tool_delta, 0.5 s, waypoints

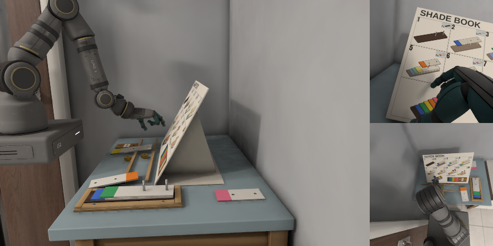R -124 223 1036, 30 79 54, 95 -21 -22, 44, tips 13 1 105, 13 77 105, 5 36 63. Base. Camera 1101, -1 20 98, 100 3 0

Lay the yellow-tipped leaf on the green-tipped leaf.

R499470495470501563499t500500500i500500500m500500500
